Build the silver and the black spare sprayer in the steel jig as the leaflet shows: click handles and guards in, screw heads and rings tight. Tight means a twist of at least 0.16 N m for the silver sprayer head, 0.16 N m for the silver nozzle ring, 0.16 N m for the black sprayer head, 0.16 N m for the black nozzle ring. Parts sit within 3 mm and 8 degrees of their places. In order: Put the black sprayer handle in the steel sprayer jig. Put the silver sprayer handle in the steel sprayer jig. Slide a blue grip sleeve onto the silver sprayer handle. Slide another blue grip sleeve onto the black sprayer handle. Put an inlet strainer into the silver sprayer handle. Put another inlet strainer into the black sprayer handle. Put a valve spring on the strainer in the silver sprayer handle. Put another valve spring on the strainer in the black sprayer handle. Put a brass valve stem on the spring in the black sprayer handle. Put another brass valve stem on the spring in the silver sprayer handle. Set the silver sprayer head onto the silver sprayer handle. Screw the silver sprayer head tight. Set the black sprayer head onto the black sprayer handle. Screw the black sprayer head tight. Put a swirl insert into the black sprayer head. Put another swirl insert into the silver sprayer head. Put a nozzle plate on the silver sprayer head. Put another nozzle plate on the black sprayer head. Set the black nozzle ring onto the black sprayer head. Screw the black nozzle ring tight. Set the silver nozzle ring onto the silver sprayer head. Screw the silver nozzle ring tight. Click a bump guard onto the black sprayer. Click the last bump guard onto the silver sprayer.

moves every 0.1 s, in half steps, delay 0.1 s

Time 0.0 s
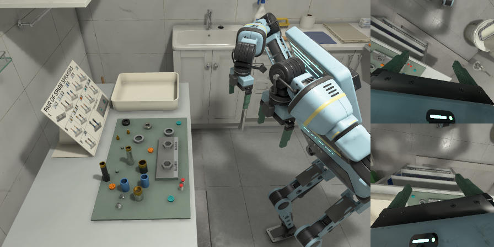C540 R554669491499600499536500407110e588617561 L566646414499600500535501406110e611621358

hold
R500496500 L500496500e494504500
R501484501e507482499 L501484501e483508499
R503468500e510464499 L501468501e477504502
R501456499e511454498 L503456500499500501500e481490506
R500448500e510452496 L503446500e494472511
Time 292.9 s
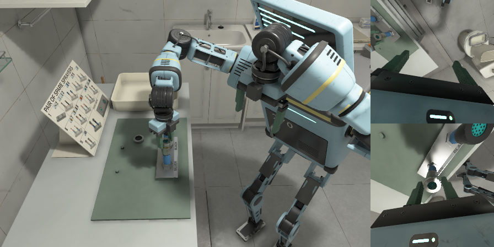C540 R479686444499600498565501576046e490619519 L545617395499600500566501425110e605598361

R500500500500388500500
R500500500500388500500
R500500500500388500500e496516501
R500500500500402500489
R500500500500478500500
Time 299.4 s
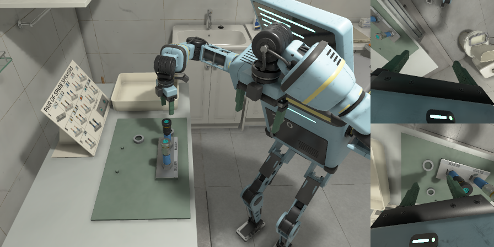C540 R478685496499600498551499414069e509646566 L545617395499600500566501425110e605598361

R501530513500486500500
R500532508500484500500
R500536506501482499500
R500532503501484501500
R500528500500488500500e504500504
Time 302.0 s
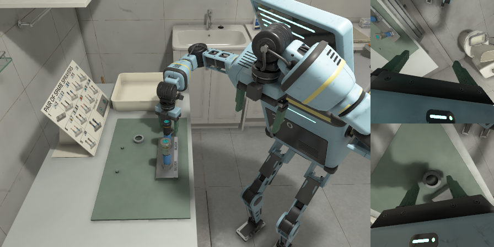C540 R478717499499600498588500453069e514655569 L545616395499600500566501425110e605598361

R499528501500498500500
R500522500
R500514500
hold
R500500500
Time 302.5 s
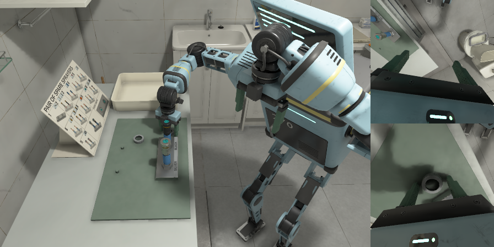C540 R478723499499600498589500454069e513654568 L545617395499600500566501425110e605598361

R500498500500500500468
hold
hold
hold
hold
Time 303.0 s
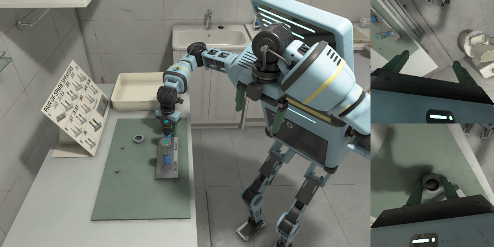C540 R478723499499600498589500454047e513654568 L545616395499600500566501425110e605598361

hold
R500488500500504500500
R500476500500508500500
R501474499500508500500
R501474499500508500500
R500474500500508500500
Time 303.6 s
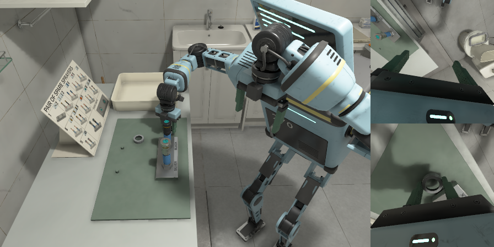C540 R478718499499600498587500450047e514655568 L545616395499600500566501425110e605598361

R500474500500508500500
R500476500500508500500
R500476500500506500500
R500476500500506500500
R500476500500508500500
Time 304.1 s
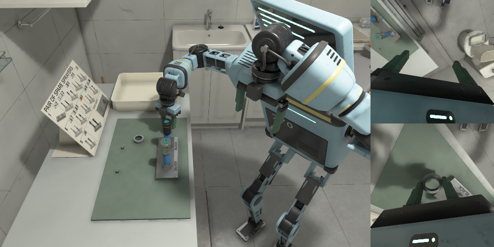C540 R478711499499600498583500444047e514656569 L545617395499600500566501425110e605598361

R499474499500508500500
R500474500501508499500
R500474500501508499500
R501472499500508500500
R500454494500514500500
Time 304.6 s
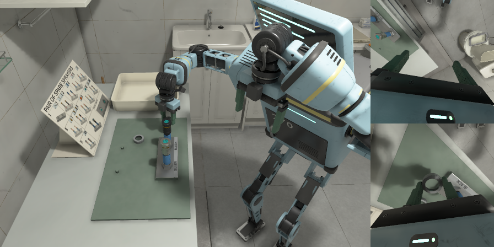C540 R478705500499600499579500438047e514656569 L545616395499600500566501425110e605598361

R499434490500520500500
R499418479500526500500
R502410463500530500500
R501418445500530500500
R500434432500530500500
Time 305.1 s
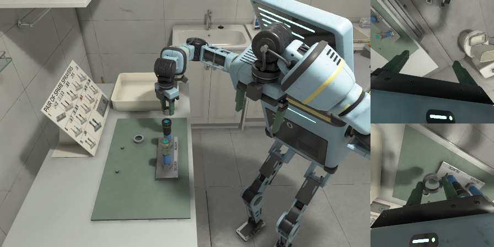C540 R478685494499600499563500422047e509646565 L545616395499600500566500425110e605598361

R502456425499528499500e470406444
R503474424499526499500e474424442
R503496438500520500500
R500508456499514501500
R501516477497508500500
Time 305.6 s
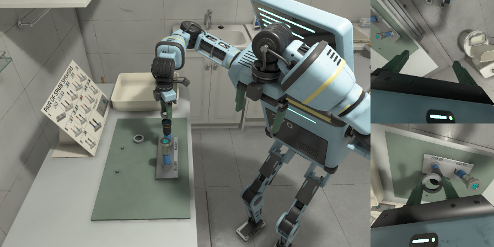C540 R479677477500600499544500410047e501622551 L545616395499600500566501425110e605598361

R500514492497506500500
R500510497
hold
hold
hold
hold
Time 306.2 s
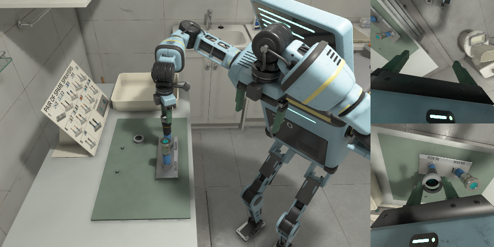C540 R479679473500600498540498408047e500620548 L545616395499600500566501425110e605598361

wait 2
R500508500
R499516501501500499500
R499514501
R499508501
R499504499
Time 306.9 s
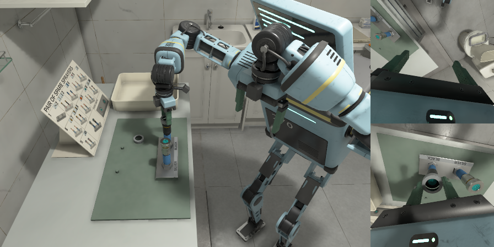C540 R479682473500600499540498408047e500621548 L545617395499600500566501425110e605598361

R499502499
R501500499
R504502499
R503502503
R500502506
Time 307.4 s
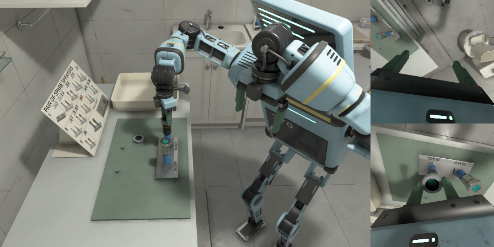C540 R479682473500600499540499408047e500621548 L545616395499600500566501425110e605598361

R499502501
hold
hold
hold
R500508500
R500516500
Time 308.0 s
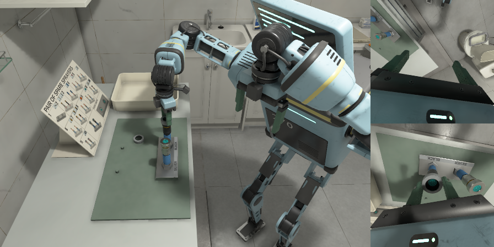C540 R479683473500600499540498408047e500621548 L545616395499600500566501425110e605598361

R500522500
R500522500
R500528500
R499532501
R500534503
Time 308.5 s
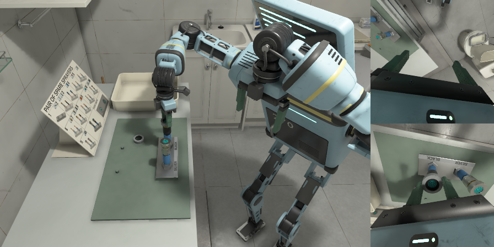C540 R479685473499600498540499408047e499621548 L546616395499600500566501425110e605598361

hold
hold
R500522503
R500514503
R501504501
R501496501
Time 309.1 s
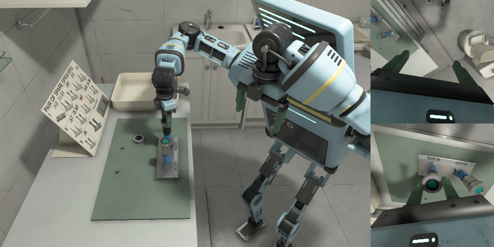C540 R479685473500600498540498408047e500621548 L545617395499600500566501425110e605598361

hold
R500494500
hold
hold
R501494501500500500522
hold
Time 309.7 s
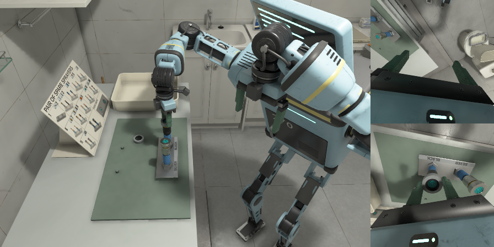C540 R479685473500600498540498408047e500621548 L545616395499600500566501425110e605598361

hold
R500502500
hold
R500502500
hold
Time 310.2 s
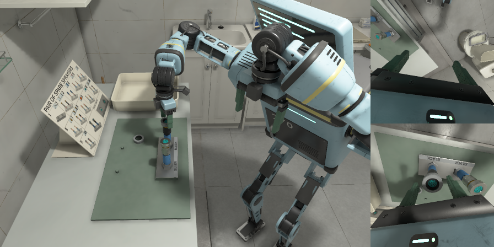C540 R479684473500600498540498408069e500621548 L545616395499600500566501425110e605598361

hold
R499492501
R494484503
R481474506
R465470513
R445472520
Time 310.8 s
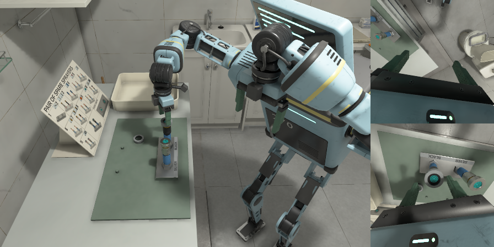C540 R476680475500600498540498408069e500621548 L545616395499600500566501425110e605598361

R427482527
R419502531
R419524531e491510490
R427546529e486520488
R432564527
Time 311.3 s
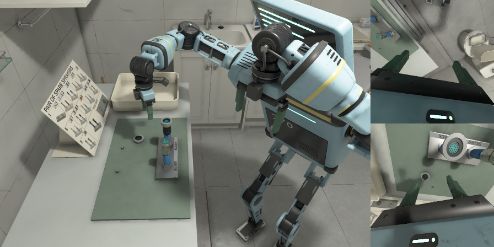C540 R456680482500600498540498408069e499621547 L545616395499600500566501425110e605598361

R444580522
R457590518500498503500
R471596513
R480596508
R489584502
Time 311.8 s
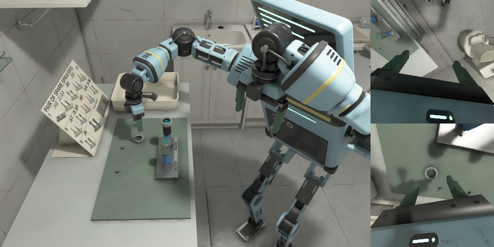C540 R444703487500600498541498409069e495627542 L545616395499600500566501425110e605598361

R494568503
R499546501
R500528500
R500512500
hold
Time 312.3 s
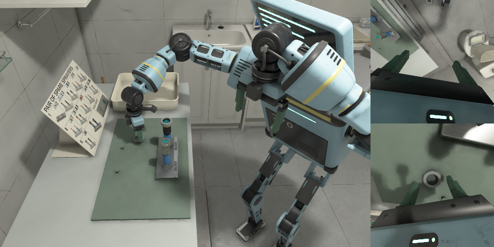C540 R443717487500600498541498409069e492631538 L545616395499600500566501425110e605597361

hold
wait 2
R500514500500498500500
R500526500
R500530500500498500500
R500524500
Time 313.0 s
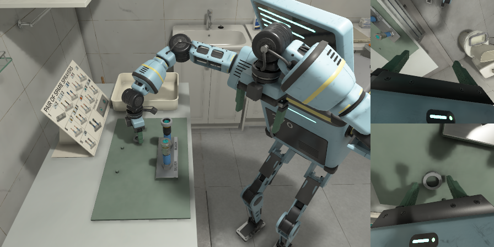C540 R443720487500600498541498409069e492632537 L545616395499600500566501425110e605598361

hold
hold
R500500500500500500468
hold
hold
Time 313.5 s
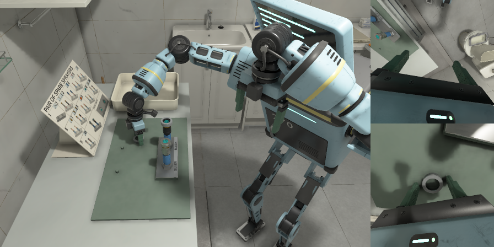C540 R443723487500600498542498409061e491633536 L545616395499600500566501425110e605598361

hold
hold
hold
R501486499
R502472496
R502468496
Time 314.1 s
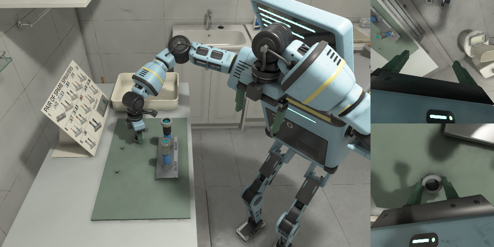C540 R443722487500600498542498409048e492632537 L545617395499600500566501425110e605598361

R503470497
R507462493
R512450486
R520434474
R528422463
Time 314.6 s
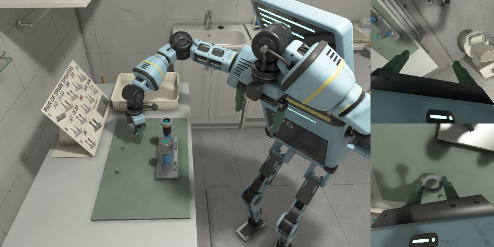C540 R444713485500600498542498409048e493629539 L545617395499600500566501425110e605598361

R536420453
R542424448
R548430443e502472485
R552436439
R555444436
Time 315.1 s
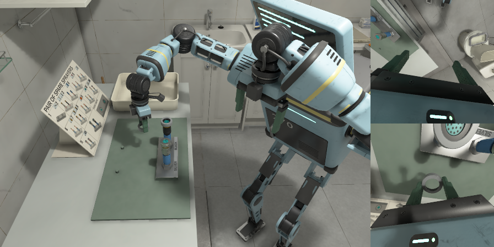C540 R453693474499600498542499409048e495620537 L545617395499600500566501425110e605598361

R557448432501498499500
R558454427
R560462426
R557474432
R549486441
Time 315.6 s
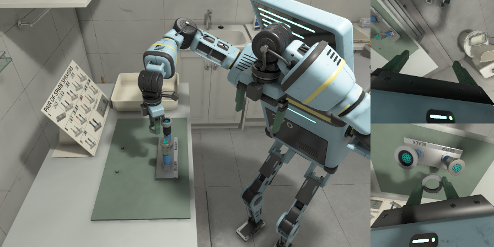C540 R470678454500600500543500410048e495610526 L545616395499600500566501425110e605598361

R536500456
R524510470
R512516484
R505516493
R501510499
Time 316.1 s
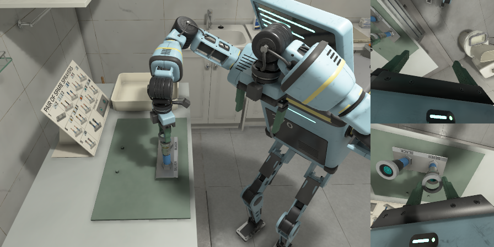C540 R479678444500600499543499410048e495606517 L545617395499600500566501425110e605598361

hold
hold
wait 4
R501510501
R501516501
R499516501
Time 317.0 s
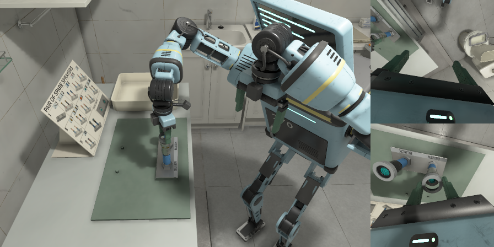C540 R479680444500600499543499410048e495607517 L545616395499600500566501425110e605598361

R499508501
R499504499
R499502499
R501502499
R504502499
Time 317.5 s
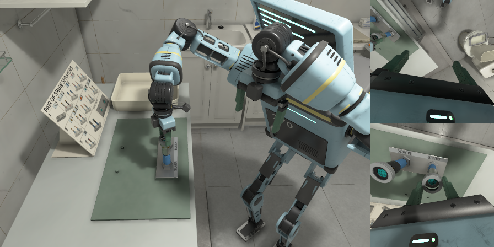C540 R479682444500600499543499410048e494608517 L545616395499600500566501425110e605598361

R503504503
R500502506
R497502503
R499502499
hold
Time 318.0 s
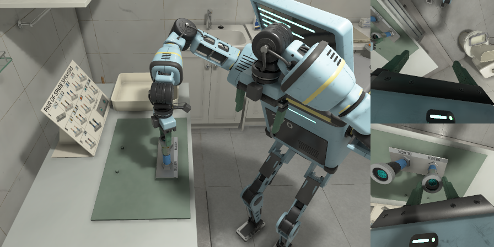C540 R480683444500600499543499410048e494608517 L545617395499600500566501425110e605598361

hold
hold
R500508500
R500516500
R500520500
R500522500
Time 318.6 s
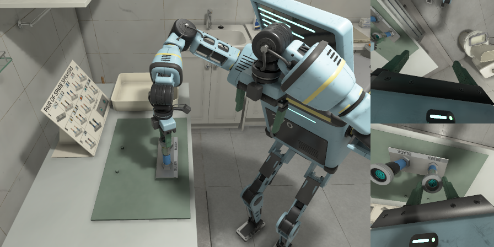C540 R480685444500600499543499410048e494608516 L545616395499600500566501425110e605598361

R499526501
R499530501
R499532501
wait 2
R500522503
R500514503
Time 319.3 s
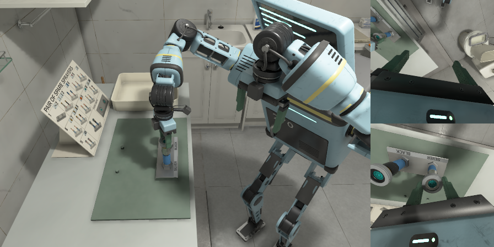C540 R480685444500600499543499410048e494609516 L546616395499600500566501425110e605598361

R499504501
R499498501e498504504
R499496501
hold
R500496500500500500500
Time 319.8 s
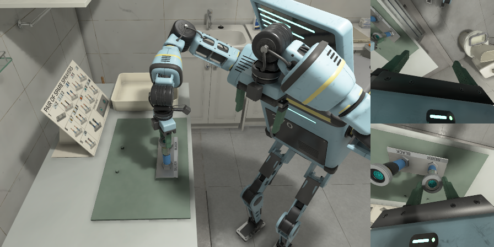C540 R479685444500600499543499410048e493609517 L545617395499600500566501425110e605598361

hold
R500496500500500500518
hold
hold
hold
hold
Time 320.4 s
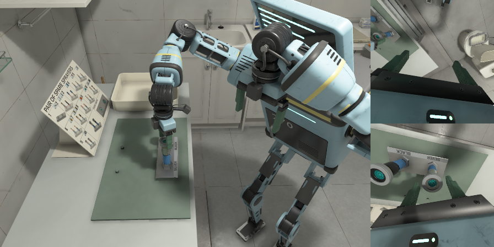C540 R479684444500600498543498410066e494609517 L545616395499600500566501425110e605598361

hold
R501492499
R503480494
R511458482
R518442470
R526432457
R530432453
